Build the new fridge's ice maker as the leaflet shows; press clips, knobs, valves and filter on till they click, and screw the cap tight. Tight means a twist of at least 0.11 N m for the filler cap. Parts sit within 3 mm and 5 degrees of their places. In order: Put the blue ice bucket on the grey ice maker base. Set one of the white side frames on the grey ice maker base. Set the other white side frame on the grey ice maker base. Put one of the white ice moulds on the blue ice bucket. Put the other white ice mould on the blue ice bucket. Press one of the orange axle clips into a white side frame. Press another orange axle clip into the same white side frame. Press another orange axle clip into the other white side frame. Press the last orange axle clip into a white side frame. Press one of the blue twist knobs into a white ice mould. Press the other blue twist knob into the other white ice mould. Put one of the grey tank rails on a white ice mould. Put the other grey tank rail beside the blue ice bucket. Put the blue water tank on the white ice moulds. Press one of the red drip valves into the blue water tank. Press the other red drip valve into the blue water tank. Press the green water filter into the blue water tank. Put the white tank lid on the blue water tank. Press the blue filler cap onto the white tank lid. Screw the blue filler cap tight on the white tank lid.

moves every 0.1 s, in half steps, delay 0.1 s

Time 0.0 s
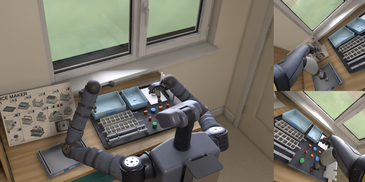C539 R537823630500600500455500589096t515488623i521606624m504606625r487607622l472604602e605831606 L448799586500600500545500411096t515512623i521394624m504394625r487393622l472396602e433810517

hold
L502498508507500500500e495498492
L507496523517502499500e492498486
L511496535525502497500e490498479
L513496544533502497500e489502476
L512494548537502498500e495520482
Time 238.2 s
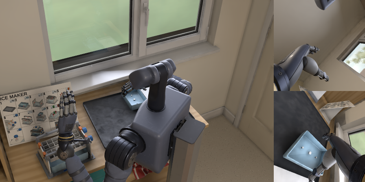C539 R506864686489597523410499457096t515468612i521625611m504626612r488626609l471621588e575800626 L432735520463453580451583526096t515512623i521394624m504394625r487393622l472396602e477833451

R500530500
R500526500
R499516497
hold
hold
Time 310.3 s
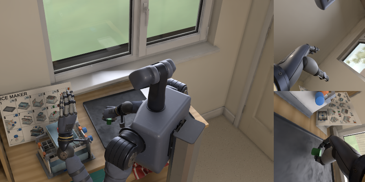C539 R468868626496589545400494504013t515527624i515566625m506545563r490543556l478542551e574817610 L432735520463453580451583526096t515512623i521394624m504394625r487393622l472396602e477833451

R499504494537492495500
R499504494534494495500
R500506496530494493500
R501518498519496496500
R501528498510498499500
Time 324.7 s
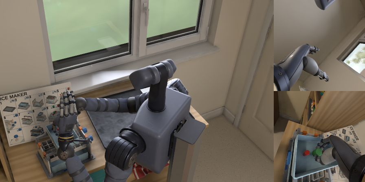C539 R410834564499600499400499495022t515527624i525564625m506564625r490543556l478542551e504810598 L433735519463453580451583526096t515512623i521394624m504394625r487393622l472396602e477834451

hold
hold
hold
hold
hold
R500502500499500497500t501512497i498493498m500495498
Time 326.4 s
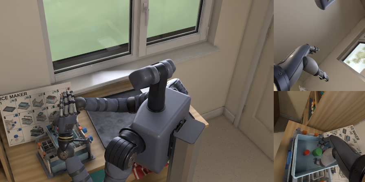C539 R410834564500600499400500495046t515516624i524577626m506577625r490541561l479539557e504810598 L432735519463453580451583526096t515512623i521394624m504394625r487393622l472396602e477834451

Rr500499503l500500502
hold
Rr500501501
Rr500501501
Rr500501501
R502490501
R502468501
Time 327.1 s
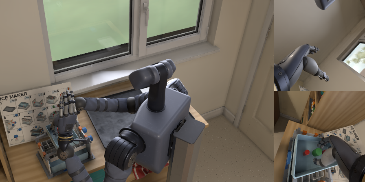C539 R410834564500600499400500495046t515516624i524577626m506577625r490540565l478539560e504810598 L432735519463453580451583526096t515512623i521394624m504394625r487393622l472396602e477834451

R509446508500504500500t500498500i500502500m500502500
R531436529500508500500
R551440554500510500500
R565454570500512500500
R572468577501512498500
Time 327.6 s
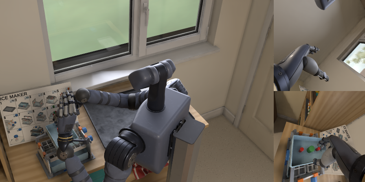C539 R416821570500600499400500500049t515515624i524579626m506579625r490540566l479539560e506808603 L432735519463453580451583526096t515512623i521394624m504394625r487393622l472396602e477834451

R575480579501512498500
R575490579501512498500
R575496579498512499500
R577498580498514499500
R577500580501514498500
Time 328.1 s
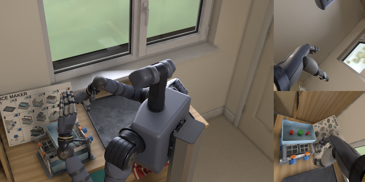C539 R436815591499600499401499512050t515514624i524579626m506579625r490540566l479539560e524809616 L432735519463453580451583526096t515512623i521394624m504394625r487393622l472396602e477834451

R575500579501512498500
R574500578501512498500
R574500578501512498500
R575500579500512500500
R575500579500512500500
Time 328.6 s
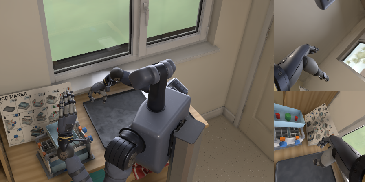C539 R457815613499600499403500524050t515514624i524579626m506579625r490540566l479539560e549806625 L432735519463453580451583526096t515512623i521394624m504394625r487393622l472396602e477834451

R575500579501512498500
R574500581501512498500
R574500578500512500500
R574502578498512499500
R575502579501512498500
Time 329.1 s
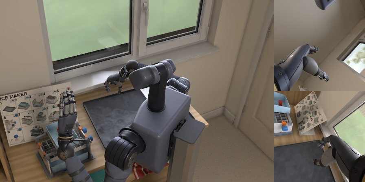C539 R477815635499600500406499535050t515514624i524579626m506579625r490540566l479539560e575796629 L432735520463453580451583526096t515512623i521394624m504394625r487393622l472396602e477834451

R575504579501512498500
R574512578500512500500
R572522577500514500500
R571534574501514498500
R568542572501514498500
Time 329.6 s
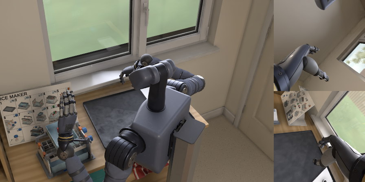C539 R498818657499600499411500545050t515514624i524579626m506579625r490540566l479539560e593790623 L432735519463453580451583526096t515512623i521394624m504394625r487393622l472396602e477834451

R563552569501512498500
R561560565501512498500
R560568562500514500500
R557570560500512500500
R555570559503512499500
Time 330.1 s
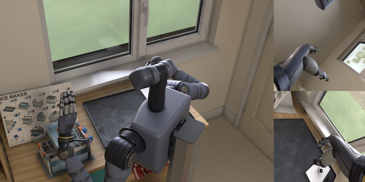C539 R515833676499600499417500556050t515514624i524579626m506579625r490540566l479539560e598797615 L432735520463453580451583526096t515512623i521394624m504394625r487393622l472396602e477834451

R555572559503512499500
R557572560501512498500
R555570559500512500500
R555568559502512501500
R551564554503512499500
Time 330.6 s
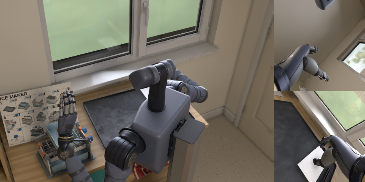C539 R531852692499600499424500565050t515514624i524579626m506579625r490540566l479539560e596801614 L432735519463453580451583526096t515512623i521394624m504394625r487393622l472396602e477834451

R540552545501510498500
R527534529501506498500
R511514512
hold
R500498500
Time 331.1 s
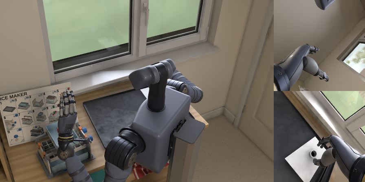C539 R540864702500600500429500570050t515514624i524579626m506579625r490540566l479539560e590803616 L432735520463453580451583526096t515512623i521394624m504394625r487393622l472396602e477834451

hold
hold
R498512499500502500500
R498526496
R498532496
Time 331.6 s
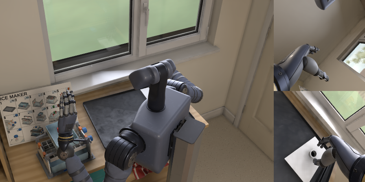C539 R540866702500600500429500571050t515514624i524579626m506579625r490540566l479539560e589804615 L432735520463453580451583526096t515512623i521394624m504394625r487393622l472396602e477834451

R500528500
R500528500
R498526499
R500514500
R500504500
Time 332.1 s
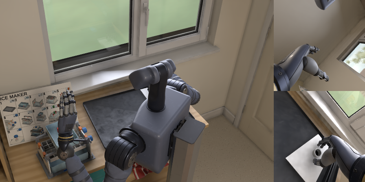C539 R539873702500600500429500571050t515514624i524579626m506579625r490540566l479539560e586807615 L432735520463453580451583526096t515512623i521394624m504394625r487393622l472396602e477834451

hold
Rt500505500i500496500m500496500
Rt500506500i500495500
Ri500495500m500495500
Rt500504500i500494500m500496500
Rt500504500i500494500m500496500
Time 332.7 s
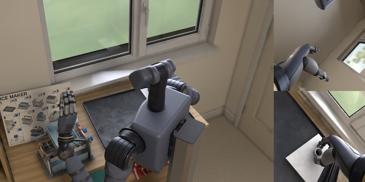C539 R539874702500600500429500571040t515519624i524574626m506575625r490540566l479539560e586807615 L432735520463453580451583526096t515512623i521394624m504394625r487393622l472396602e477834451

Rt500504500i500494500m500496500
Rt500504500i500494500m500496500
Rt500499500i500499500m500496500
Rt500499500m500496501
Rt500503499i500497499m501500500
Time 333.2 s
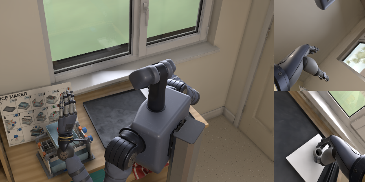C539 R539874702500600500429500571032t515521625i524568626m506569625r490540566l479539560e586807615 L432735520463453580451583526096t515512623i521394624m504394625r487393622l472396602e477834451

Rt501512498i499493499m500498499r500500499l500500499
Rt501519496i499490498m500495497r500500497l501500497
Rt501522495i499488497m499491497
R501494498t501514497i499491498m500494498r500500497l501501497
R501472498r500500497l501500497
R496446495l500500498
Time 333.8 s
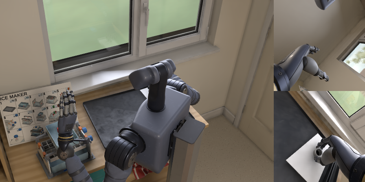C539 R540873702500600500429500571028t515524624i524566626m506568625r490540562l479540556e586807615 L432735520463453580451583526096t515512623i521394624m504394625r487393622l472396602e477834451

R476432475r500500497l500500498
R455430452500498500500t502515496i498491497l500500498
R443430440t503517496i498490497m499493498r499501497l500501498
R440432438499498502500t503519495i498489497m499492497l500501498
R438436437t503520495
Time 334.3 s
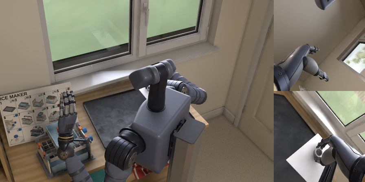C539 R530855691500600501429499570028t515524624i524566626m506568625r490541558l479540553e595803612 L432735519463453580451583526096t515512623i521394624m504394625r487393622l472396602e477834451

R441436436498498499500m500492497r500501499l500501499
R441436436498496499500l500501499
R440436438
R438436437r500501499
R438434437499498502500
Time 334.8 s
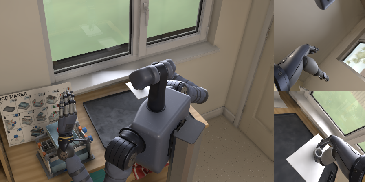C539 R511836672500600500427500569028t515524624i524566626m506568625r490542556l478542551e596801613 L432735520463453580451583526096t515512623i521394624m504394625r487393622l472396602e477834451

R438438437
R438442434498498499500
R434448432498496499500
R431454430
R430466427499498502500
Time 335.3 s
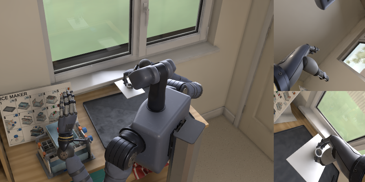C539 R496822656500600500426500567028t515524624i524566626m506568625r490542556l478542551e590798620 L432735520463453580451583526096t515512623i521394624m504394625r487393622l472396602e477834451

R428474423499498502500
R426484422
R425490424500498500500e407536505
R423496423499496502500
R425498421
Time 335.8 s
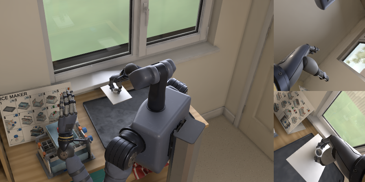C539 R476817635500600500425500566028t515524624i524566626m506568625r490542556l478542551e569803625 L432735520463453580451583526096t515512623i521394624m504394625r487393622l472396602e477834451

R426500419
R425498421500498500500
R426498422
R426498422500498500500
R425496421499496502500
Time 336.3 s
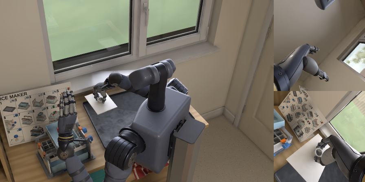C539 R455817613499600500424500565028t515524624i524566626m506568625r490542556l478542551e542811620 L432735520463453580451583526096t515512623i521394624m504394625r487393622l472396602e477833451

R426496422
R426496422500498500500
R426496422500498500500
R426494422e418484457
R425494421499498502500e421464476
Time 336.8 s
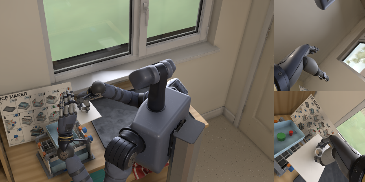C539 R435816591500600499422500563028t515524624i524566626m506568625r490542556l478542551e517812608 L432735520463453580451583526096t515512623i521394624m504394625r487393622l472396602e477833451

R426494422499496502500e424446489
R427494425e424436489
R427494425e425432483
R432500428499498502500e434436477
R452516448e460464477
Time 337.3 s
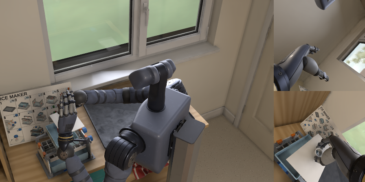C539 R414814570499600500421500562028t515524624i524566626m506568625r490542556l478542551e495797603 L432735520463453580451583526096t515512623i521394624m504394625r487393622l472396602e477834451

R475528472
R491522492
R500508500
hold
hold
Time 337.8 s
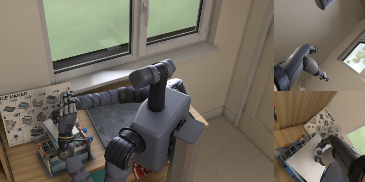C539 R409819565499600499421499561027t516525624i523566626m506568625r490542556l478542551e490794599 L432735520463453580451583526096t515512623i521394624m504394625r487393622l472396602e477833451

hold
R503502499499502497500
R503504499498504496500
R502508497496508495500
R503508495494508494500
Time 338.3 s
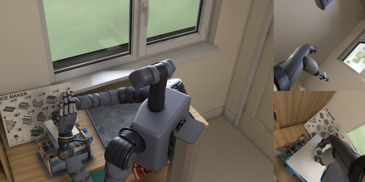C539 R410820564500600498422502563027t516525624i523566626m506568625r490542556l478542551e490794598 L432735520463453580451583526096t515512623i521394624m504394625r487393622l472396602e477833451

R504508493496508495500t500519494r500501500
R502508497498506496500
R503510499
R501508503
R496506502
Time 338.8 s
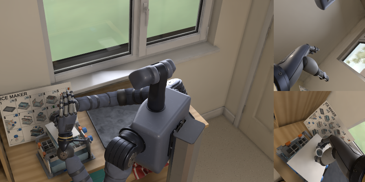C539 R410822563504600495426506567027t515525624i523566626m506568625r490543556l478542551e490795596 L432735519463453580451583526096t515512623i521394624m504394625r487393622l472396602e477833451

R490502501
R493502500501500503500
R499506502500500507500
R504510500501500510500
R507510500501500510500
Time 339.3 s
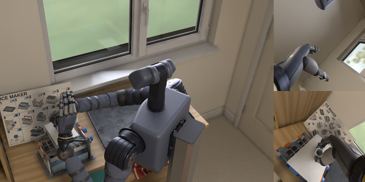C539 R409824564501600495426504567027t515525624i523566626m506568625r490543556l478542551e490796596 L432735519463453580451583526096t515512623i521394624m504394625r487393622l472396602e477833451

R507508500
hold
hold
Rt501517496i499490497
Rt500508499i500496499m500496499
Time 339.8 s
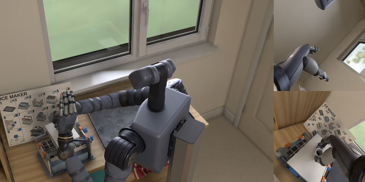C539 R410825563497600496425501567027t515525624i524566626m506568625r490543556l478542551e492798597 L432735519463453580451583526096t515512623i521394624m504394625r487393622l472396602e477833451

Rt500499500i500501500m500501500
Rt500499500i500502500m500502500
Rt500498500i499503500m500503500
Rt500497500i499504500m500504500
Rt500491500i500512500m500509500r500499502l500499501
Rt500493500r500500504l500499503
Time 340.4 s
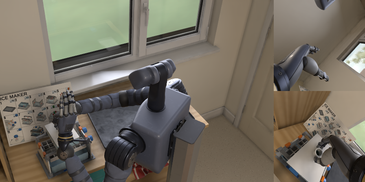C539 R410825563497600496425501567039t515519624i523572626m506574625r490543557l478541551e492798597 L432735519463453580451583526096t515512623i521394624m504394625r487393622l472396602e477833451

Rt500495500r500499504l500499503
Rr500497504l501499506
Rr500498504
Rr500499505l501499504
hold
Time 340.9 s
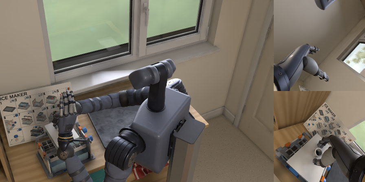C539 R410825563497600496425501567050t515514624i524580626m506579625r490540563l479540558e492798597 L432735519463453580451583526096t515512623i521394624m504394625r487393622l472396602e477833451

hold
R500474500
R503450507500498500500t500496500i500504499m500504500
R520454539500494500500t500494500i500505499m501506500e514482542
R540474575500490500500i500505500e543492570
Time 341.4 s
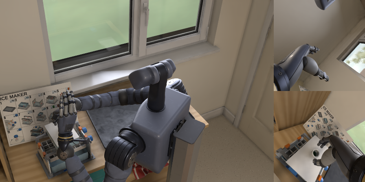C539 R411818567497600496424501565057t515511624i524583625m506583625r490540566l479539559e493795601 L432735519463453580451583526096t515512623i521394624m504394625r487393622l472396602e477834451

R549488595500490500500m500503500e564500579
R553496600500490500500
R558500596500490500500
R563500587501490498500
R573500579501490498500
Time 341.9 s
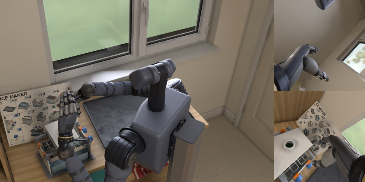C539 R425816590497600496419500558062t515508624i524586626m506585625r490540566l479539559e508796617 L432735520463453580451583526096t515512623i521394624m504394625r487393622l472396602e477834451

R580500575500490500500e601490557
R588502566500490500500e609484553
R594500557501490498500
R595500551501490498500
R598500548500490500500
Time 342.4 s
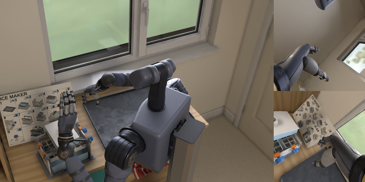C539 R448817609498600497413500550062t515508624i524586626m506585625r490540566l479539559e537793632 L432735520463453580451583526096t515512623i521394624m504394625r487393622l472396602e477833451

R599500546500490500500
R599500546501490498500
R600502547501490498500
R600502547500490500500
R600502544500490500500
